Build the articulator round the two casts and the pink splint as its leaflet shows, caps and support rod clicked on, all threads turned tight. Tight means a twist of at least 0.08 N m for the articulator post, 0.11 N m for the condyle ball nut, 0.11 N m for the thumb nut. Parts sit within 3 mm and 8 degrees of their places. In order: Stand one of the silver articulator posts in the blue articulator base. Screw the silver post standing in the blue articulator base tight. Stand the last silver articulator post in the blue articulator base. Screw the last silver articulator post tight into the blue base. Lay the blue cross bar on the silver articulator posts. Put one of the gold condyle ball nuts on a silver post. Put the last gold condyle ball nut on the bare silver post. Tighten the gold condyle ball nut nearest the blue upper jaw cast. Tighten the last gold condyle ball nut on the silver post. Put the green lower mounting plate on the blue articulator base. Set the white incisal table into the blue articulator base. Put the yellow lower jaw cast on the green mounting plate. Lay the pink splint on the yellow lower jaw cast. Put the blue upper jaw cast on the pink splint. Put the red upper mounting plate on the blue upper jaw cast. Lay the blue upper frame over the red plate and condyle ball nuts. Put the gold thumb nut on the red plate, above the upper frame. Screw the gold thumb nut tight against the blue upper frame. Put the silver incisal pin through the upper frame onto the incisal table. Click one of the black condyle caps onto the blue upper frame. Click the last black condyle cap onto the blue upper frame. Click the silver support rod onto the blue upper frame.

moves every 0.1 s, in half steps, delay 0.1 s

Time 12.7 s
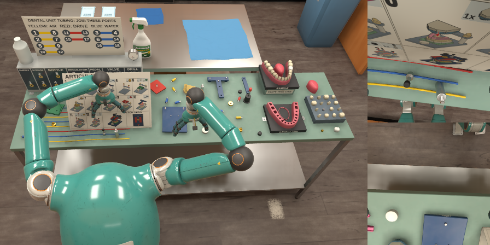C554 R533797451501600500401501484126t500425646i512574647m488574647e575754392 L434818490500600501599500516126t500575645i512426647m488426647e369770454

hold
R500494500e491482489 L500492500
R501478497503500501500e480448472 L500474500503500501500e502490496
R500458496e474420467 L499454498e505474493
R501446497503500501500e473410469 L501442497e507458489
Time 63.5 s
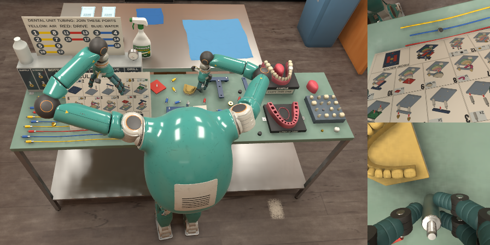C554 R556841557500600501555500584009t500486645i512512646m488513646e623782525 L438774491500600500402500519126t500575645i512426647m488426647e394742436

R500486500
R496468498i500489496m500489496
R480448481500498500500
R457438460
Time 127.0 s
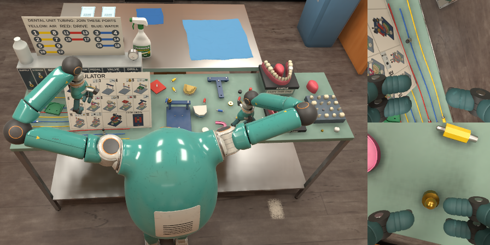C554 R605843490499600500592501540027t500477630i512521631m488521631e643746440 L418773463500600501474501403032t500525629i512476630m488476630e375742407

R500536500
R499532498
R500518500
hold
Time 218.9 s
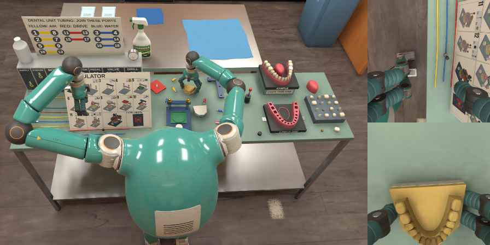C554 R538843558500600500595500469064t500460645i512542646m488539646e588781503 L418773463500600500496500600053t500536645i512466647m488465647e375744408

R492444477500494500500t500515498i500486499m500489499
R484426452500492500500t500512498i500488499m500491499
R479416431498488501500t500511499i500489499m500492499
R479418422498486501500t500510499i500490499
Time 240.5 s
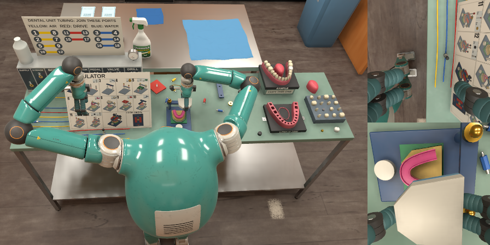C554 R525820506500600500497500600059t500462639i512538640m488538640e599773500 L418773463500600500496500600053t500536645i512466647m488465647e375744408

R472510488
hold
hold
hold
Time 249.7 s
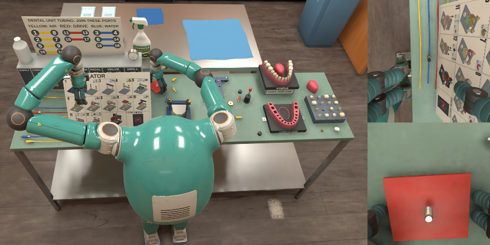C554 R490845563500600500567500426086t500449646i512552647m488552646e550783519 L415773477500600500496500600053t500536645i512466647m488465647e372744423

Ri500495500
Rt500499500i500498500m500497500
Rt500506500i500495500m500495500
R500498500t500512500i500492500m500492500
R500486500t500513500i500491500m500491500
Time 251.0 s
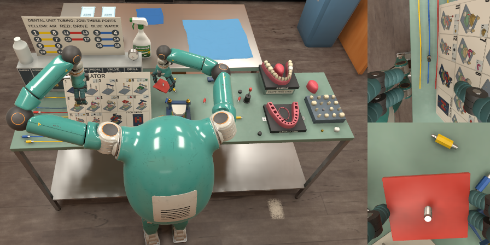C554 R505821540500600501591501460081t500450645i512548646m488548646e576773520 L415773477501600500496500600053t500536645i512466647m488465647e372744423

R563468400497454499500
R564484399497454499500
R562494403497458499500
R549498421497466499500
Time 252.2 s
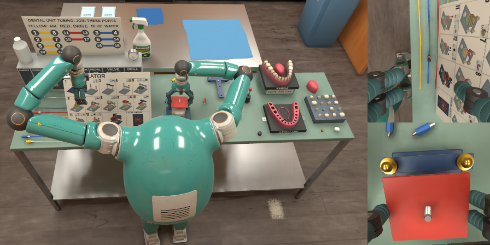C554 R522817509500600500600500503081t500450645i512548646m488548646e596771515 L415773477500600500496500600053t500536645i512466647m488465647e372744423

R502520471
R502522483
R500516493
hold
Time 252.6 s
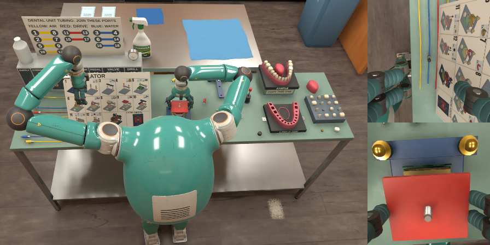C554 R523821505500600500600500503081t500450645i512548646m488548646e595774515 L415773477500600500496500600053t500536645i512466647m488465647e372744423

hold
hold
R500504500
R498510501
R498512501
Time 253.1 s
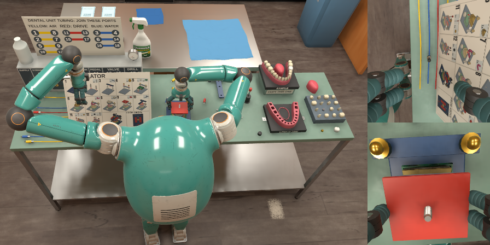C554 R523822505500600500600500503081t500450645i512548646m488548646e595774515 L415773477500600500496500600053t500536645i512466647m488465647e372744423

R500510500
hold
hold
hold
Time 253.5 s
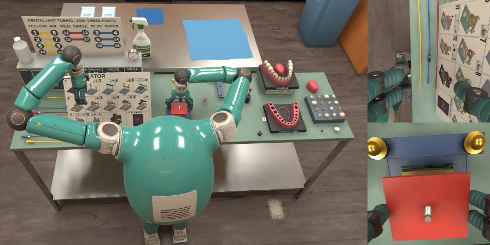C554 R522824505500600500600500503084t500449645i512550647m488550647e595775515 L415773477500600500496500600053t500536645i512466647m488465647e372744423

R500502500t500507500i500494500m500494500
Rt500501500i500500501m500500501
Rt500499500i500502500m500502500
Rt500497500i500503500m500503500
Rt500496500i500503500m500503500
R500496500t500495500i500505500m500505500
R500472500
R501446502t500498500
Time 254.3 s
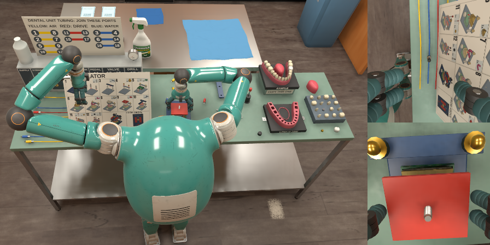C554 R523822505500600500600500503093t500444645i512554647m488554647e595774515 L415773477500600500496500600053t500536645i512466647m488465647e372744423

R500440500m500501500
R500448500
R500468500498500501500
hold
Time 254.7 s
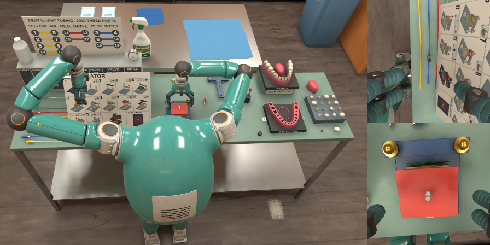C554 R523811505500600500600500503094t500444645i512555647m488555647e595768515 L415773477500600500496500600053t500536645i512466647m488465647e372744423

hold
hold
R519508521t500505500i500496500m500496500
R540518546t500513498i500488499m500488499
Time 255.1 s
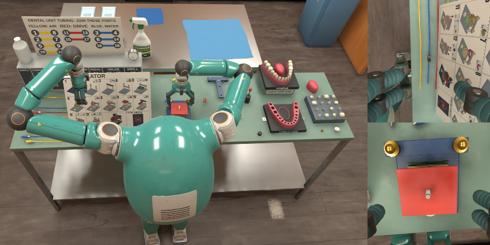C554 R525812508500600500600500503090t500446645i512553647m488553647e597768515 L415773477500600500496500600053t500536645i512466647m488465647e372744423

R559528567500498500500i500488498m500488498
R572532578i500488493m500488493
R579534586t500504497i500486485m500486485
R580536588502498499500t500504496i500488486m500488486
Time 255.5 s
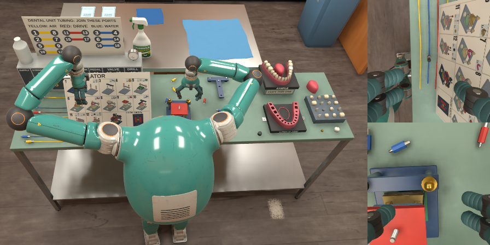C554 R539818523500600499600500504064t500457643i512538640m488538640e610772507 L415773477500600500496500600053t500536645i512466647m488465647e372744423

R580536588t500507492i500490491m500490491
R577534587502498499500t500512488i500497497m500497497
R577534587t500510490i500497499m500497499
R580536588502498499500t500507494i500499499m500499499
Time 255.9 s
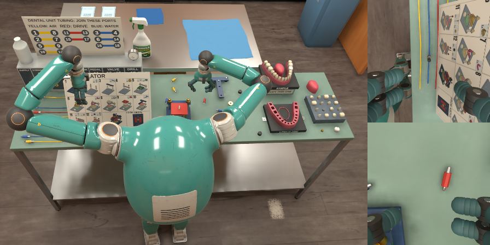C554 R558826544500600499600500505042t500469631i512529631m488529631e618774502 L415773477500600500496500600053t500536645i512466647m488465647e372744423

R579536586t500499504i500497499m500497499
R579534586t500493506i500499500m500499500
R575534584502498499500t500498499
R572532581t500502495
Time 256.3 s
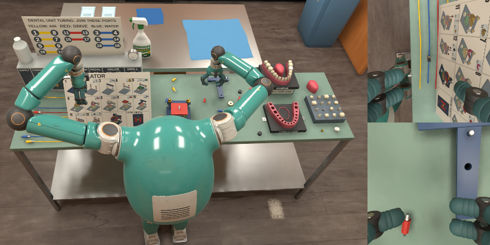C554 R573833560500600499600500506045t500466634i512527630m488527630e618777501 L415773477500600500496500600053t500536645i512466647m488465647e372744423

R558526566502498499500t500505495
R540518546
R518510524t500502500
hold
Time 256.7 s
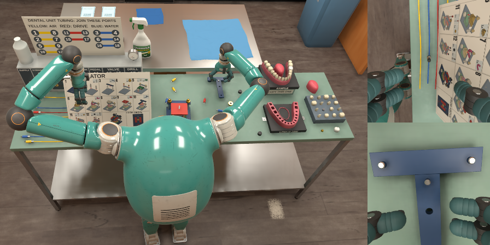C554 R583837570500600499600500507040t500470629i512527630m488527630e615779503 L415773477500600500496500600053t500536645i512466647m488465647e372744423

Rt500501500
hold
R500502500
R497520499
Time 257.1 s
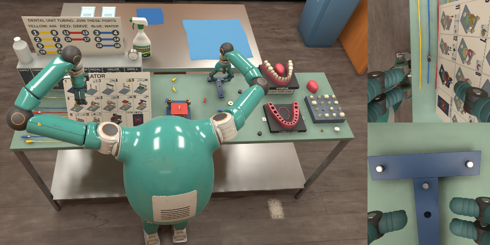C554 R583837570500600500600500507039t500471629i512527630m488527630e615779503 L415773477500600500496500600053t500536645i512466647m488465647e372744423

R496540500
R497548499
R500540500501500502500
R499524498
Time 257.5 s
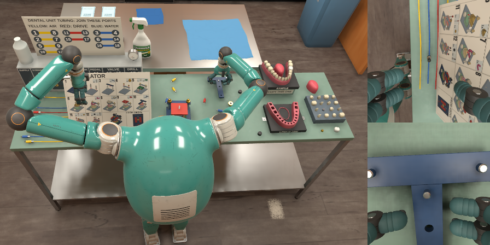C554 R582847570500600500600500507039t500471629i512527630m488527630e615783503 L415773477500600500496500600053t500536645i512466647m488465647e372744423

hold
hold
hold
R498502501500502500500t500505500i500495500m500495500
hold
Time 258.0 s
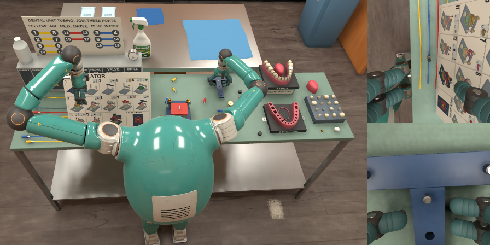C554 R582847570500600500600500507039t500471629i512527630m488527630e615783503 L415773477500600500496500600053t500536645i512466647m488465647e372744423

Ri500495500m500495500
Rt500503500i500495500m500495500
Ri500495500m500495500
Rt500502500
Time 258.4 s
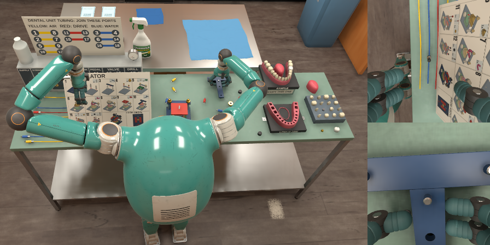C554 R582847570500600500600500506027t500476630i512521631m488521631e615783503 L415773477500600500496500600053t500536645i512466647m488465647e372744423

Rt500501499i500498499m500498499
R500498500t500507496i500494497m500494497
R500486500t500513492i500489494m500489494
R495470499t500514492i500489494
R467456491t500514493i500487495m500488495
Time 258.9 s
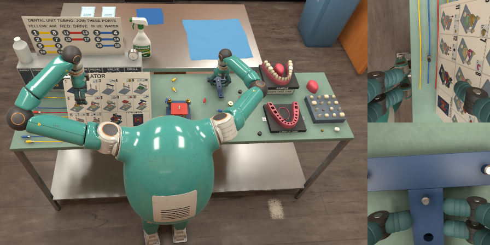C554 R582845570500600500600500506025t500478628i512519630m488519630e615782503 L415773478500600500496500600053t500536645i512466647m488465647e372744423

R435452482t500513494i500488495
R407454475t500512495
R394462471i500489495m500489496
R391466470t500511495i500490496m500490496
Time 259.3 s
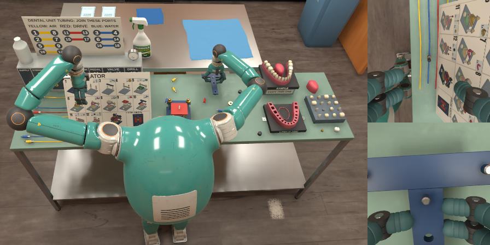C554 R564835565500600501600500506024t500478629i512519630m488519630e610779507 L415773477500600500496500600053t500536645i512466647m488465647e372744423

R391466470500502500500t500510496i500491497m500491497
R391466470t500509496i500492496m500492496
R390466468t500508497m500492497
R388464469498502501500i500493497m500493497
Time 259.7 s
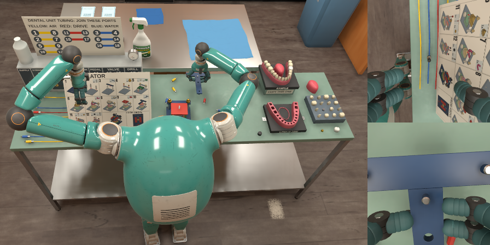C554 R540828559500600501600500505025t500477629i512519631m488519630e599778514 L415773477500600500496500600053t500536645i512466647m488465647e372744423

R391466470t500508497
R391466470t500508497
R393466469t500507497m500494497
R393466469500502500500i500494497
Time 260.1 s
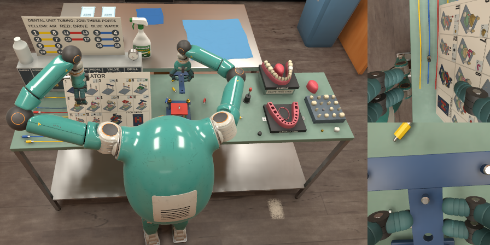C554 R519822554500600500600500504025t500477630i512519631m488519631e581776519 L415773477500600500496500600053t500536645i512466647m488465647e372744423

R399468472
R418474478
R444482483
R472490491
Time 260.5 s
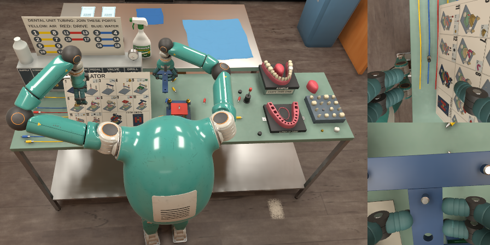C554 R500816548500600500600500503025t500477630i512519631m488519630e566773521 L415773477500600500496500600053t500536645i512466647m488465647e372744423

R492496498501500502500
hold
hold
B499500500
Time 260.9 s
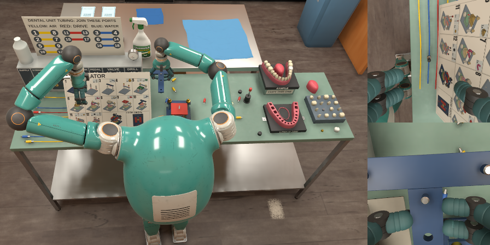C554 R498815548500600500600500503025t500477630i512519631m488519630e566772521 L415773477500600500496500600053t500536645i512466647m488465647e372744423

B493496500
B482488500
B469480500
B458474500
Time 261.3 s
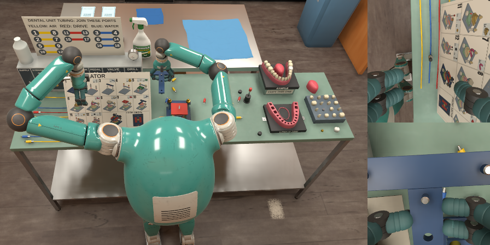C554 R501816544500600500600500503025t500477630i512519631m488519630e571772515 L418773474501600500496500600053t500536645i512466647m488465647e378744417

B452470500
B450468500
B453470500
B459474500
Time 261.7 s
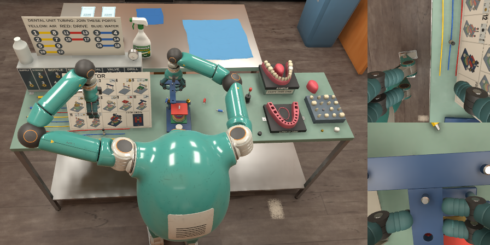C554 R517815525500600500600500503025t500477630i512519631m488519630e587772496 L435773455500600500496500600053t500536645i512466647m488465647e394744398

B469481500
B481488500
R493502504499500498500
R494502506
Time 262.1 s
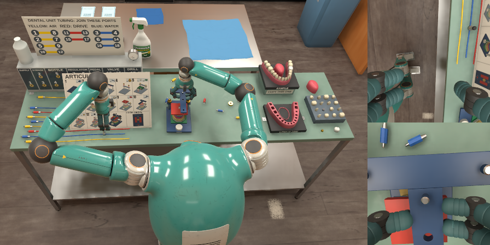C554 R527815514499600501600501503025t500477630i512519631m488519630e595772488 L445772443500600501496499600053t500536645i512466647m488465647e401744390

hold
hold
hold
hold
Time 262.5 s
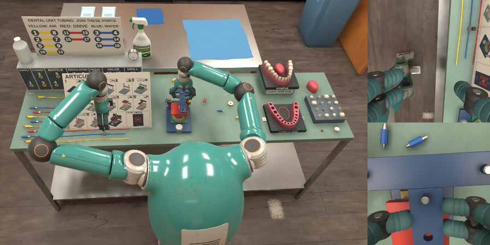C554 R526815515500600500600500503025t500477630i512519631m488519630e594772489 L444773445500600500496500600053t500536645i512466647m488465647e401744390

hold
hold
hold
hold
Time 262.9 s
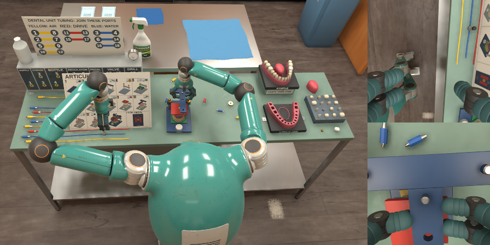C554 R526815515500600500600500503025t500477630i512519631m488519630e594772489 L444773445500600500496500600053t500536645i512466647m488465647e401744390

R501498497
R498500497e503490501
R498500497
hold
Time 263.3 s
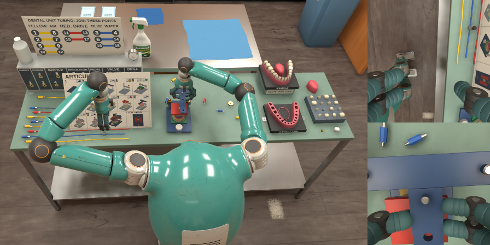C554 R526815514500600500600500503025t500477630i512519631m488519630e594771489 L444773445500600500496500600053t500536645i512466647m488465647e401744390

hold
hold
R490508487503500501500
R480516477504500500500
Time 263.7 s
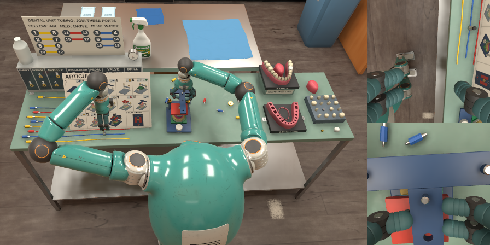C554 R525816513500600501600500503025t500477630i512519631m488519630e594771489 L444773445500600500496500600053t500536645i512466647m488465647e401744390

R481522479504500500500
R489520488
R495514496
hold
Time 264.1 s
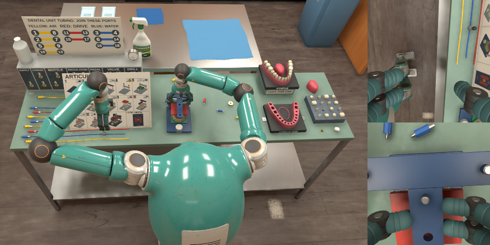C554 R522820511500600503600500503025t500477630i512519631m488519630e593774489 L444773445500600500496500600053t500536645i512466647m488465647e401744390

hold
hold
R502502499
R502506499
R500508500
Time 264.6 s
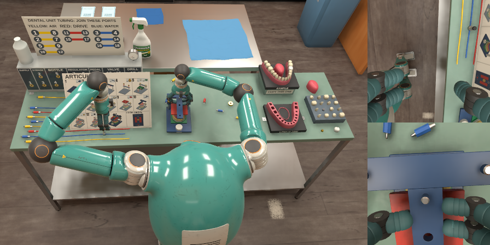C554 R523821511500600503600500503025t500477630i512519631m488519630e593774489 L444773445500600500496500600053t500536645i512466647m488465647e401744390

R500506500
hold
R500500500
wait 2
R500510500
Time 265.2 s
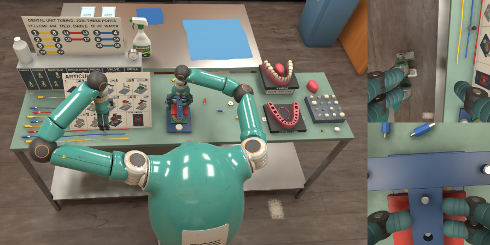C554 R523822511500600503600500503025t500477630i512519631m488519630e593775489 L444773445500600500496500600053t500536645i512466647m488465647e401744390

R500520500
R499516498
R500504500
hold
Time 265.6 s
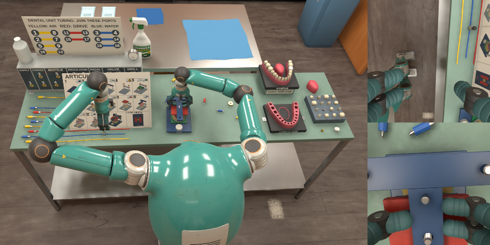C554 R522825511500600503600500503025t500477630i512519631m488519630e593776489 L444773445500600500496500600053t500536645i512466647m488465647e401744390

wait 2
R500500500t500506498i500495498m500496499
R500500500500502500500t500502499i500498499m500498499
Rt500499500i500501500m500501500
R500500500500500500500t500498500i500502500m500502500
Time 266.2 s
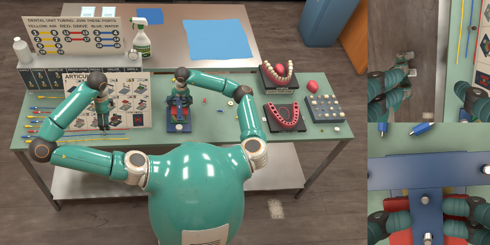C554 R523825511500600503600500502026t500476630i512520631m488520631e593776489 L444773445500600500496500600053t500536645i512466647m488465647e401744390

Rt500497500i500503500m500503500
R500496500t500496500i500504500m500504500
R500480500t500495500i500506500m500507500
R500462500497500499500t500498500m500505500
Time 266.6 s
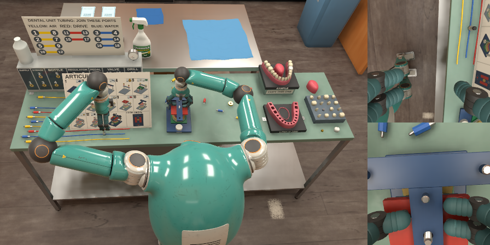C554 R523823511500600503600500503035t500472630i512524631m488524631e593775489 L444773445500600500496500600053t500536645i512466647m488465647e401744390

R500458500496500500500
R500466500496500500500
R500478500
hold
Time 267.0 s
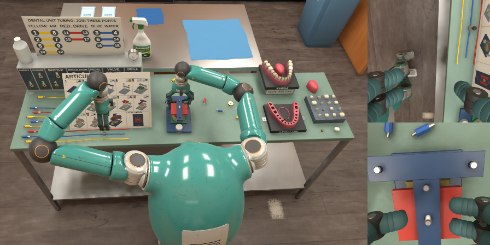C554 R523816511500600500600500502039t500471630i512527631m488527631e592771489 L444773445500600500496500600053t500536645i512466647m488465647e401744390

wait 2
Rt500499502i500502502m500502502
Rt500490510i500511510m500511510
Rt500476516i500529516m500529516
Rt500462514i500535514m500535514
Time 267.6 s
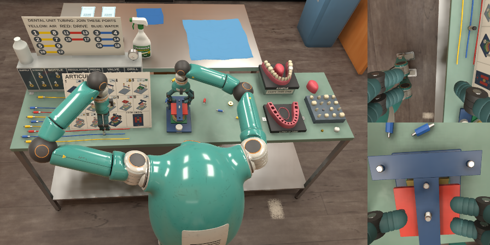C554 R523816511500600500600500502050t500466636i512534637m488534637e592771489 L444773445500600500496500600053t500536645i512466647m488465647e401744390

Rt500465507i500531507m500531507
Ri500517501
Rt500489498i500511499m500511499
hold
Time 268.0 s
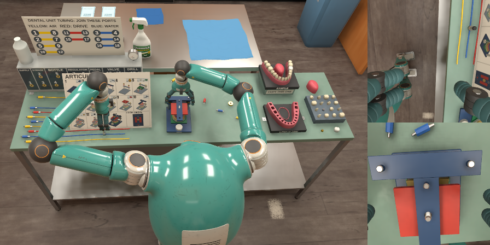C554 R523816511500600500600500502125t500428647i512569648m488569648e592771489 L444773445500600500496500600053t500536645i512466647m488465647e401744390

hold
R529500514500482500500t500508500i500491500m500491500
R562500527500464500500t500512500i500488500m500488500
R590504536500448500500t500512500i500490499m500489500
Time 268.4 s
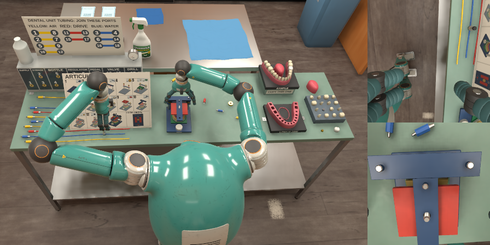C554 R529816513500600500599500515116t500432646i512566648m488566647e598771489 L443773445500600500496500600053t500536645i512466647m488465647e401744390

R606508541500438500500t500509499i500491499m500490499
R613514541500434500500t500507499i500490499m500490499
R614522538499432498500t500506500i500489500m500489500
R613532537499432498500t500506500i500488500m500488500
